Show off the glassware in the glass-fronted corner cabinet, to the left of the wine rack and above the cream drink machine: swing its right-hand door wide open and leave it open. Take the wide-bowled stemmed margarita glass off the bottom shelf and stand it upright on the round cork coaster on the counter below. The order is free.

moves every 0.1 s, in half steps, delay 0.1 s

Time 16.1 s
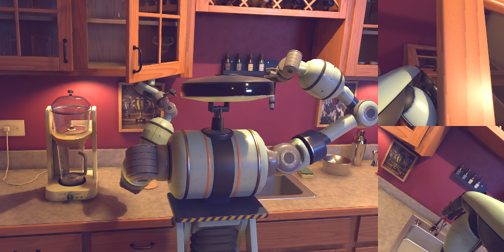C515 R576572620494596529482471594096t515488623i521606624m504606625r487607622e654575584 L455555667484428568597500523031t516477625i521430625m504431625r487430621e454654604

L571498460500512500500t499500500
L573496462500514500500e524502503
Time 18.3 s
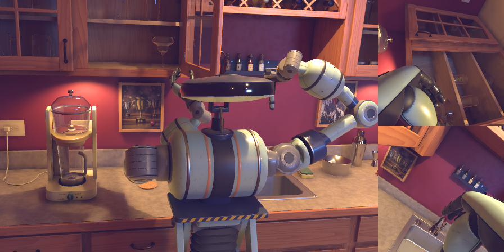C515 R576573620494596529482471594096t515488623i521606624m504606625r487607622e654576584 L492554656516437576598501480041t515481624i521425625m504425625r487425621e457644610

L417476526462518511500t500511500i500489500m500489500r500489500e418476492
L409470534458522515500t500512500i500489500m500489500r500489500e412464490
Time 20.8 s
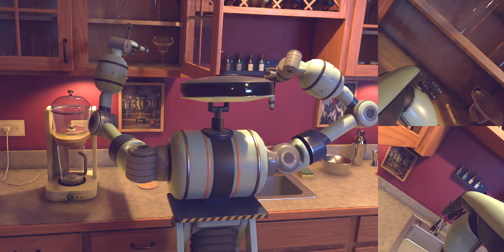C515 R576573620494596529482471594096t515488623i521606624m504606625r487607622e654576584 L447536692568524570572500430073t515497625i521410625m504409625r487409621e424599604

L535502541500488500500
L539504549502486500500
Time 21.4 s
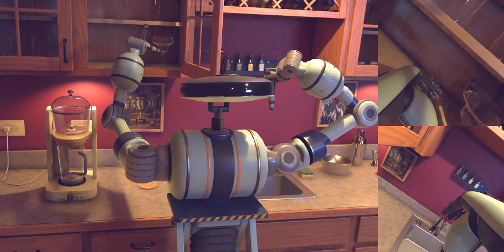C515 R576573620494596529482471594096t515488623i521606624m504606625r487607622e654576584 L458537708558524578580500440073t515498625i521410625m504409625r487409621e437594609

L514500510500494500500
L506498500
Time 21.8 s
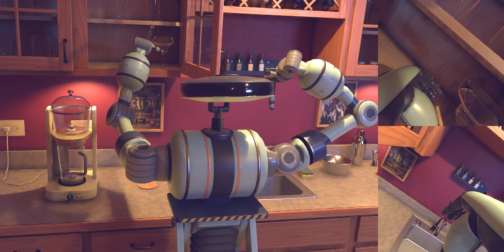C515 R576573620494596529482471594096t515488623i521606624m504606625r487607622e654576584 L459537710556525579582500443073t515498625i521410625m504409625r487409621e439593610

hold
hold
L510500508
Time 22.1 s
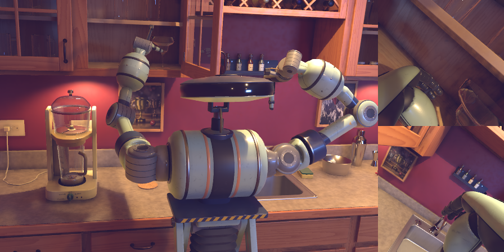C515 R576573620494596529482471594096t515488623i521606624m504606625r487607622e654576584 L459537710556525579582500443073t515498625i521410625m504409625r487409621e439593610

L519500522
L527500531
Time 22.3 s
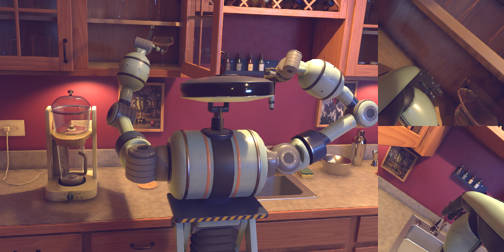C515 R576572620494596529482471594096t515488623i521606624m504606625r487607622e654576584 L461537713556525579582500442073t515498625i521410625m504409625r487409621e441592610

L527498531
L529498531
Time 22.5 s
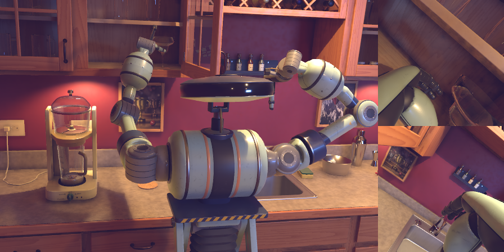C515 R576573620494596529482471594096t515488623i521606624m504606625r487607622e654576584 L464537717556525579582500442073t515498625i521410625m504409625r487409621e445590611

L525500529
L523500525
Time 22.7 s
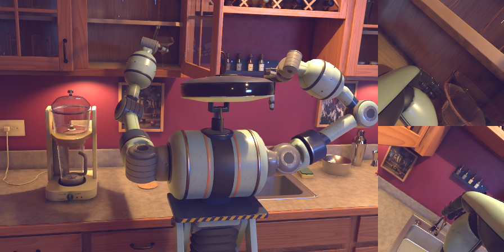C515 R576573620494596529482471594096t515488623i521606624m504606625r487607622e654576584 L466537721556525579582500442073t515498625i521410625m504409625r487409621e449587611

L518502518
L510500506
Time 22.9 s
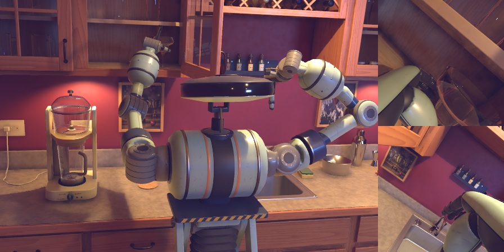C515 R576573620494596529482471594096t515488623i521606624m504606625r487607622e654576584 L468537724556525579582500442073t515498625i521410625m504409625r487409621e452585611

hold
hold
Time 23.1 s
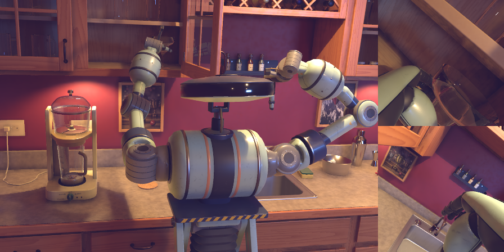C515 R576573620494596529482471594096t515488623i521606624m504606625r487607622e654576584 L469538725556525579582500442073t515498625i521410625m504409625r487409621e452584611

L500500490
hold
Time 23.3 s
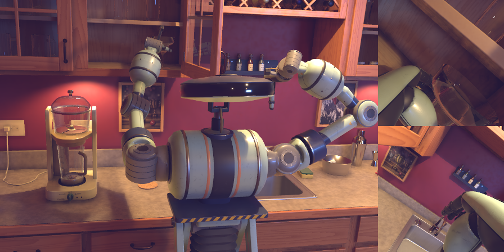C515 R576573620494596529482471594096t515488623i521606624m504606625r487607622e654576584 L468538725556525579582500443073t515498625i521410625m504409625r487409621e452584611

hold
Lt500497500i500503500m500504500r500504500
Lt500494500i500507500m500507500r500507500
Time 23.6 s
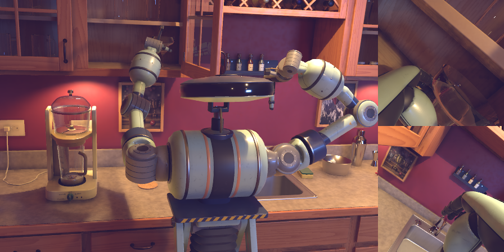C515 R576573620494596529482471594096t515488623i521606624m504606625r487607622e654576584 L469538725556525579582500443072t515497625i521410625m504410625r487410621e452584611

Lt500491500i500510500m500510500r500510500
Lt500489500i500511500m500511500r500510500
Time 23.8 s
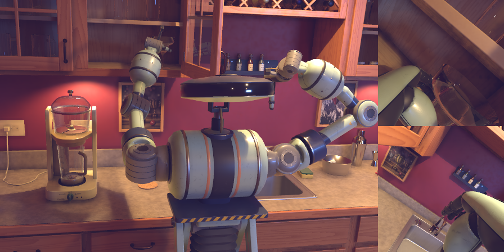C515 R576573620494596529482471594096t515488623i521606624m504606625r487607622e654576584 L469538725556525579582500443061t515492625i521416625m504416625r487416622e453584611

Lt500489500i500511500m500511500r500511500
Lt500490500i500511500m500511500r500511500
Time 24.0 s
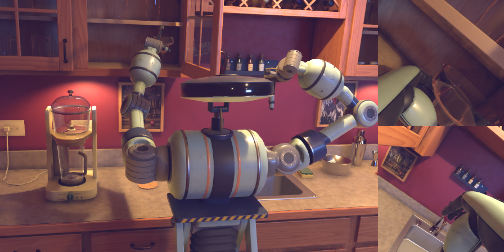C515 R576573620494596529482471594096t515488623i521606624m504606625r487607622e654576584 L469538725556525579582500443047t515485625i521423625m504424625r487423622e453584611

Lt500490500i500502500m500505500r500505500
Lt500501500i500501500r500505500
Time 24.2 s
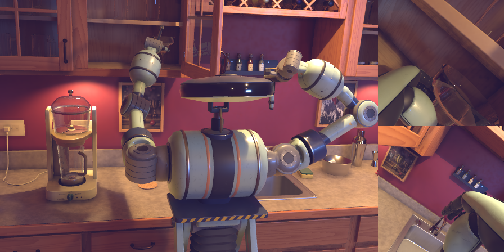C515 R576573620494596529482471594096t515488623i521606624m504606625r487607622e654576584 L469538725556525579582500443041t515482625i521424626m504429625r487428622e452584611

Lt501493499i500506499
Lt502484496i500513497m500504498
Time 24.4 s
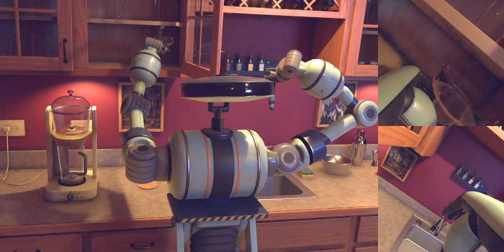C515 R576573620494596529482471594096t515488623i521606624m504606625r487607622e654576584 L469538725556525579582500443042t515483625i521424626m504428625r487430622e452584611

Lt502476494i500516496m500506498
hold
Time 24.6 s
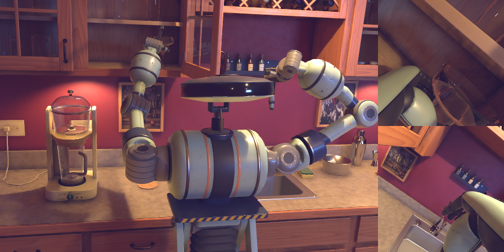C515 R576573620494596529482471594096t515488623i521606624m504606625r487607622e654576584 L469538725556525579582500443038t515481624i521425625m504430624r487431622e453584611

Lt502477495i499518497m500506499r500503500
hold
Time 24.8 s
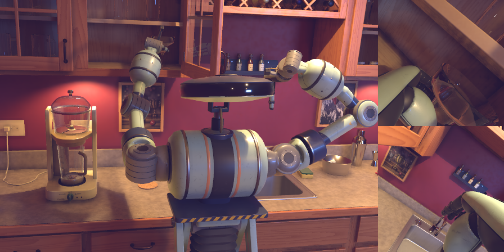C515 R576573620494596529482471594096t515488623i521606624m504606625r487607622e654576584 L469538725556525579582500443037t515480624i521425626m504430625r487433622e453584611

hold
Li499518496
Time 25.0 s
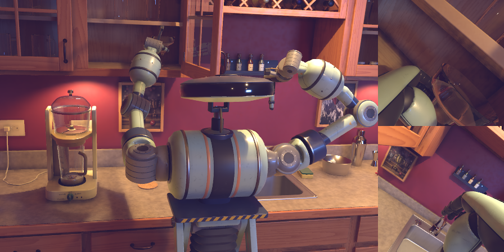C515 R576573620494596529482471594096t515488623i521606624m504606625r487607622e654576584 L469538725556525579582500443037t515480624i521425626m503430625r487434622e453584611

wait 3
L500498490
hold
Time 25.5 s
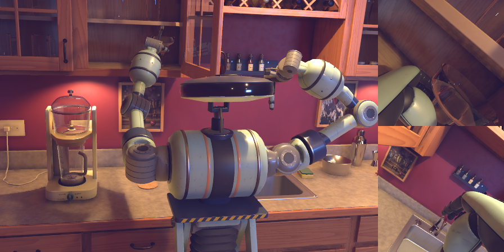C515 R576573620494596529482471594096t515488623i521606624m504606625r487607622e654576584 L468538725556525579582500443037t515480624i520425626m503430625r487434622e453584611

hold
hold
L498486484
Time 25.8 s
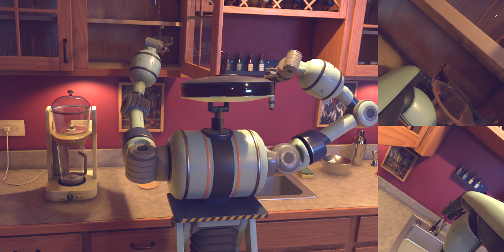C515 R576573620494596529482471594096t515488623i521606624m504606625r487607622e654576584 L468538725556525579582500443037t514480624i520425626m503430625r487434622e453584611

L495476478
L487474468
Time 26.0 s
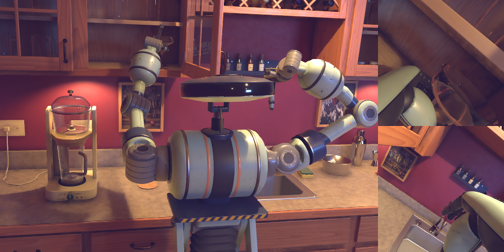C515 R576573620494596528482471594096t515488623i521606624m504606625r487607622e654576584 L468535724556525579582500442037t514480624i520425626m503430625r487434622e453582611

L479482457
L471488443e466516495
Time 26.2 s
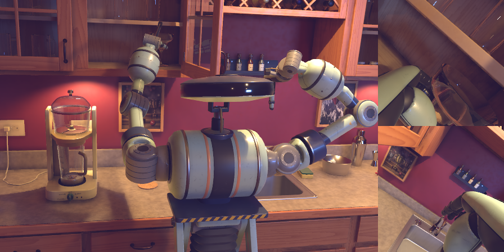C515 R576573620494596529482471594096t515488623i521606624m504606625r487607622e654576584 L465533720556525579582500443037t514480624i520425626m503430625r487434622e450583610

L470494429e452528495
L478496415
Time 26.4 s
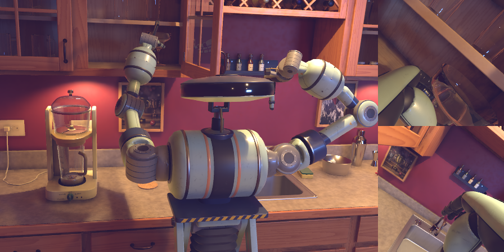C515 R576573620494596529482471594096t515488623i521606624m504606625r487607622e654575584 L462533712555524580582500443037t514480624i520425626m503430625r487434622e444587610

L490496406500500500500
L498494400
